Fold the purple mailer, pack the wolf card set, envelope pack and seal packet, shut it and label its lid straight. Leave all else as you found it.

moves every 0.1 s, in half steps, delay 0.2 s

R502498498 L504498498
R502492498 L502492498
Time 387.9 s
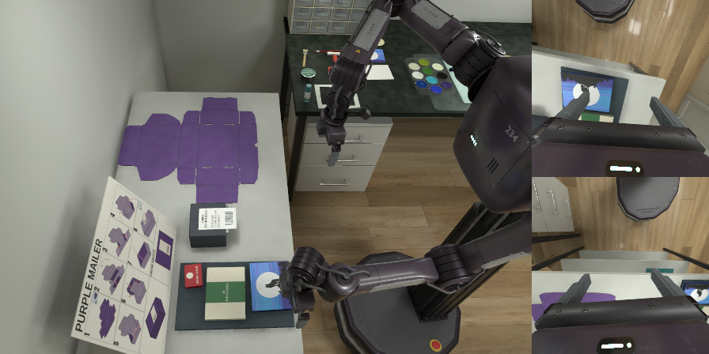C553 R558740462500600500515500401110e594643520 L531761347500600500515500401110e618718354

R502478498e496482496 L502480500e494478496
R504462500e496464496 L502464500e496460496
R504452500e496454496 L504452498e496452498
R504450498e496456496 L506448498e494454498
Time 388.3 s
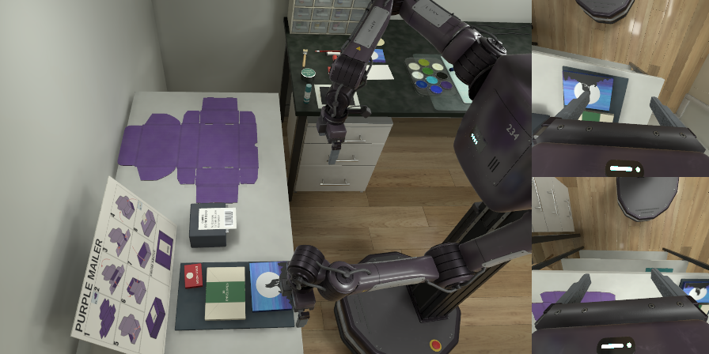C553 R558737462500600500515500401110e594641520 L530758347500600500515500401110e618717355

R504452498e496458496 L504450500e494454498
R502462498e494460494 L502462498e496454494
R502478498e492468492 L502480498e496462492
L502494498
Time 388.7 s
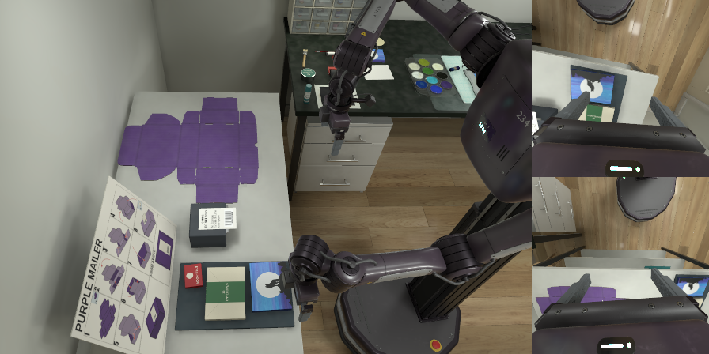C553 R558727462500600500515500401110e594631521 L531747347500600500515500401110e618707355

hold
hold
hold
hold
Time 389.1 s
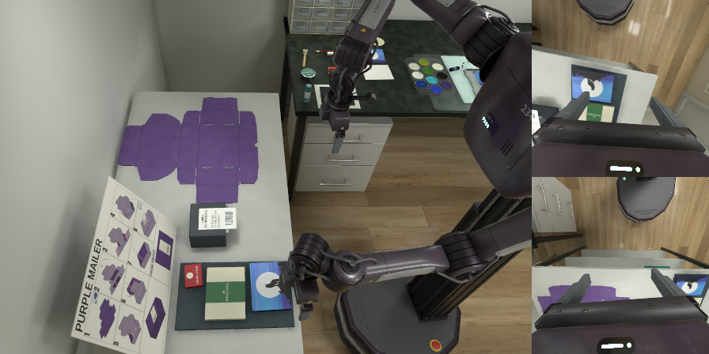C553 R558725462500600500515500401110e594627520 L531746347500600500515500401110e618703354

B501498499
B505493498
B510485495
R498500504 B514476492
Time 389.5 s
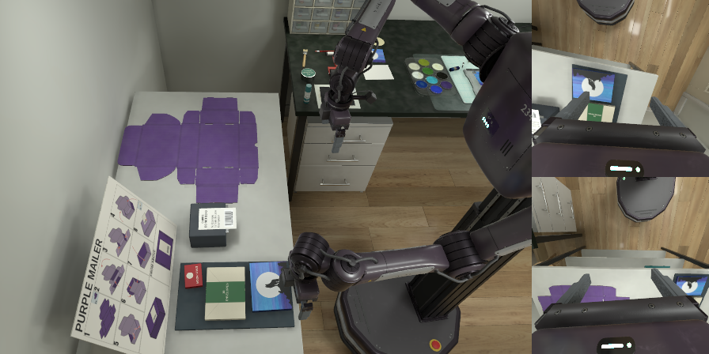C553 R558725463500600500515500401110e594627521 L530746347500600500515500401110e618703355

B519469490
B523462488
B527456486
B530451484
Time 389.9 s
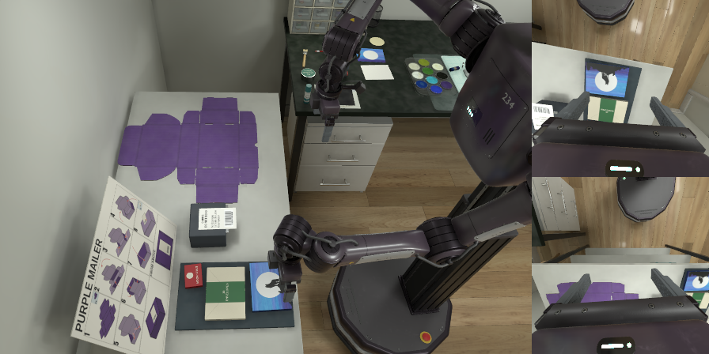C553 R551725475500600500513500401110e589627530 L520746361500600500513500401110e609703364

B532448483
B533445482
B535442482
B535442482
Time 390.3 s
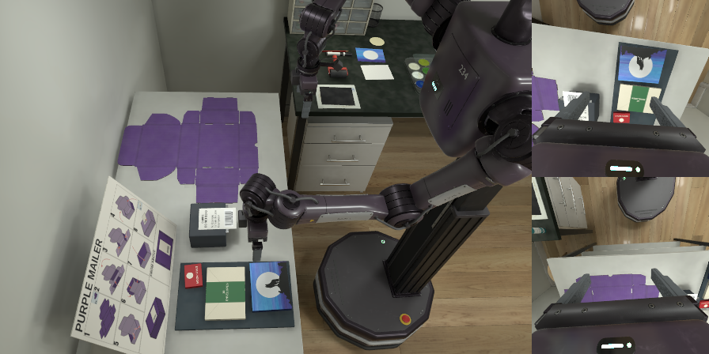C553 R537725501500600500508500400110e579627553 L501746388500600500508500400110e591703386

B535442481
B534444482
B532447483
B529451484
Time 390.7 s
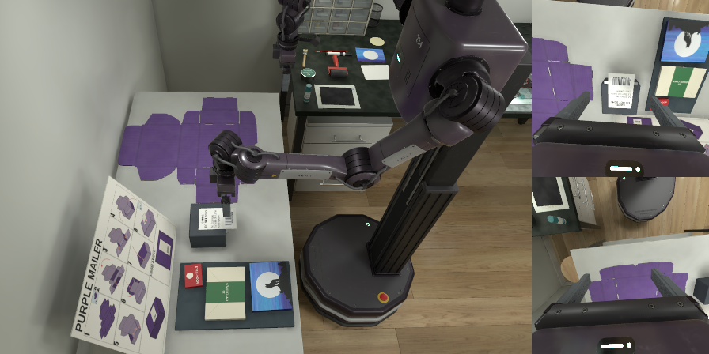C553 R523725532500600500502500400110e568627582 L481746422500600500502500400110e571703414

B527456485
B524462488
B520468490
B515475492
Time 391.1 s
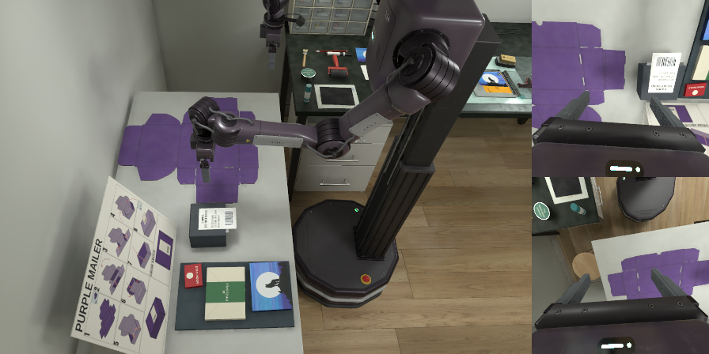C553 R514725558500600500497500400110e560627606 L466746450500600500497500400110e555703439

B510483494
B505491497
hold
hold
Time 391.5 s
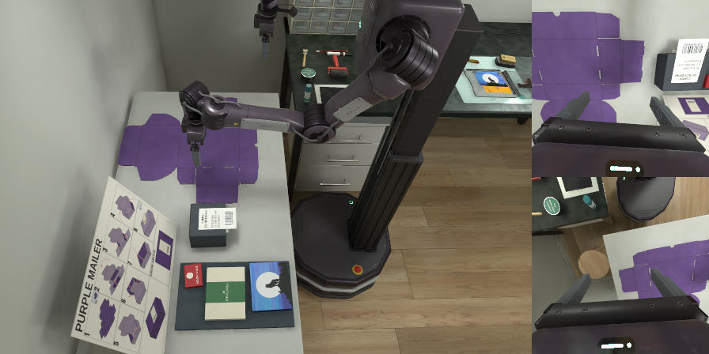C553 R509725571500600500495500400110e556627619 L459746463500600500495500400110e547703452

hold
hold
hold
hold
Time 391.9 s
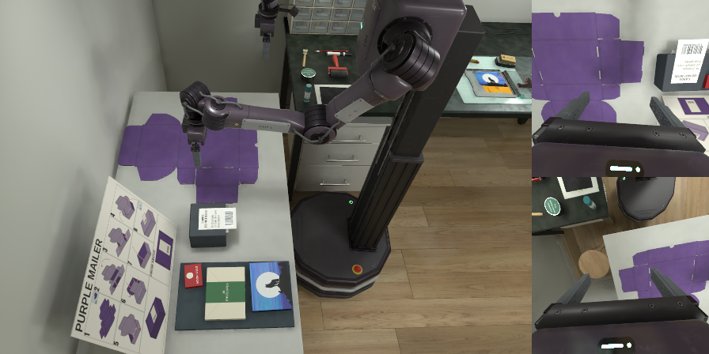C553 R510725569500600500495500400110e556627620 L460746462500600500495500400110e546703453

hold
hold
hold
hold
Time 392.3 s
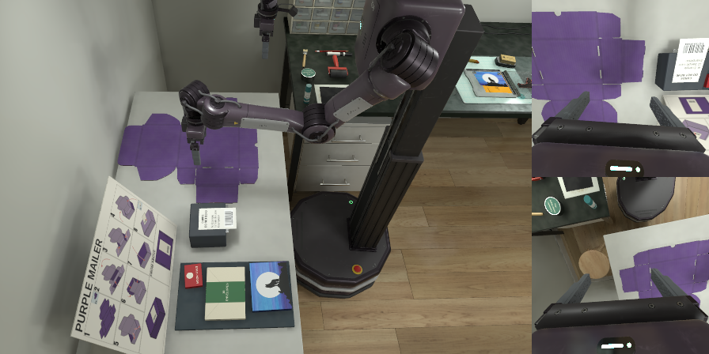C553 R510725571500600500495500400110e556627620 L459746463500600500495500400110e546703453

L501500496
L501506487497496505500
L503518472495488512500
L506532457492482518500
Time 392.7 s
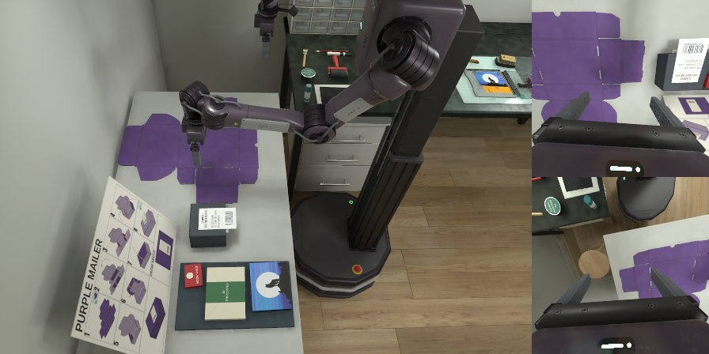C553 R510725570500600500495500400110e556627620 L459746462500600500495500400110e546703453

L510540450490482525500
L519546454491484531500
L533550469494488534500
L549552492500494533500
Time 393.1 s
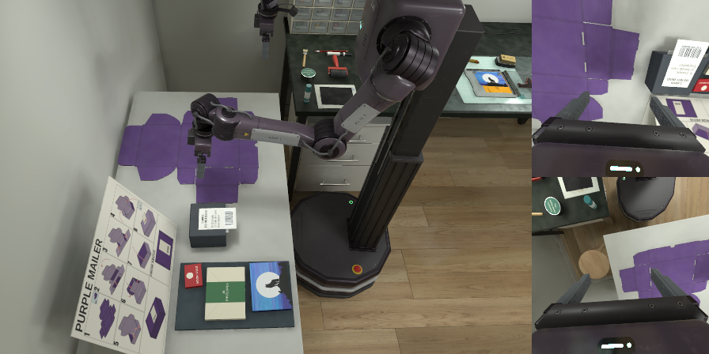C553 R510725570500600500495500400110e556627620 L460753454484598492509493401110e554708443

L566554516505502528500
L582552537512508522500e577494421
L593548549516512515500e568486427
L593538549517512508500e558484442
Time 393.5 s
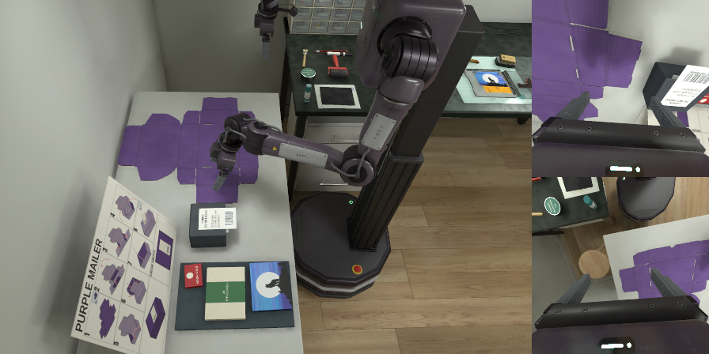C553 R510725570500600500495500400110e556627620 L472765454463593492513497401110e573712424

L579528542516508504500e541484459
L554516527513506501500e525490477
L526506512
hold
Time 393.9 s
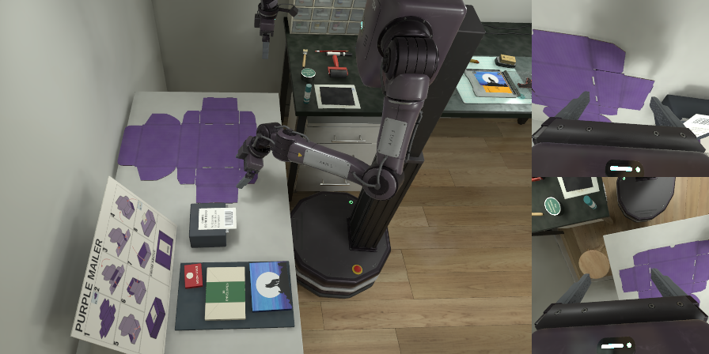C553 R510725570500600500495500400110e556627620 L491773464457590506505509401110e586708410

hold
hold
hold
hold
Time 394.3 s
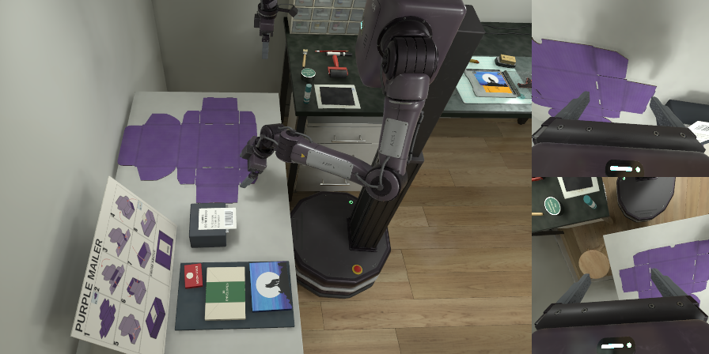C553 R510725570500600500495500400110e556627620 L492774465458590508504511401110e587708409

hold
L504498499
hold
hold
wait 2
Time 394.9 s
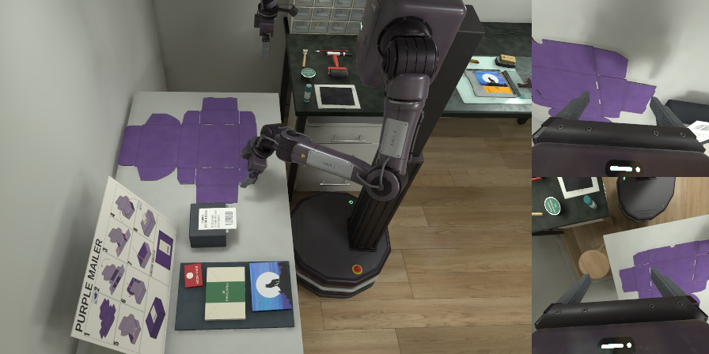C553 R510725570500600500495500400110e556627620 L492773465458590508504510401110e588708409

R500500494500498500500
R495502489499494502500
R491504482497492505500e491510496
R488506476497488505500e486518495
R484508471496486507500e483518492
R480510462494484510500e481522490
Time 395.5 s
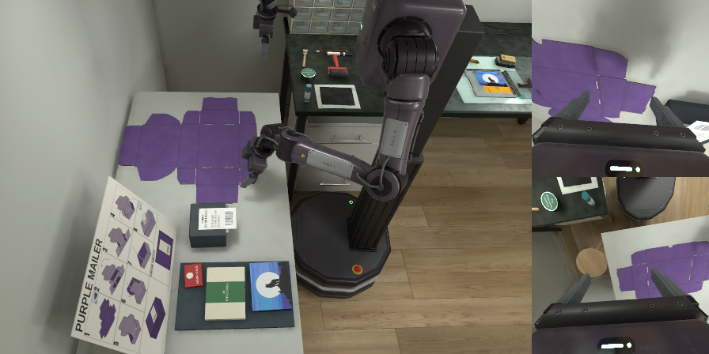C553 R508726568499600499499499400110e555628619 L492773465458590508504510401110e588708409

R478510454494480510500e479528491
R476510446493478512500e479534489
R475512440491478513500e478536487
R474512437489478515500e481538488
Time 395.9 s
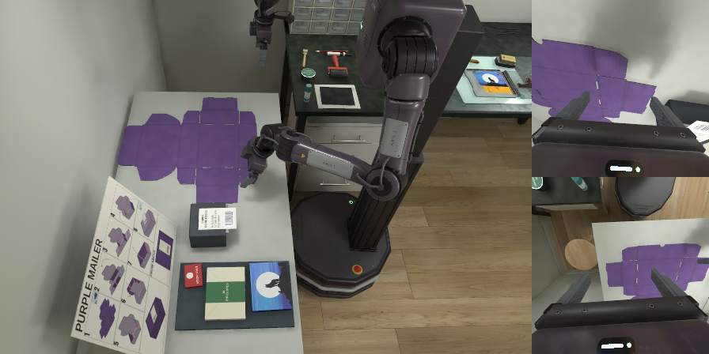C553 R504728560493600494512495401110e551633618 L492773465458590508504510401110e588708409

R472510431487476516500e483546488 Le497498505
R473510426488478517500e484554487
R472508422486480518500e486556485
R472504422486480518500e490560484
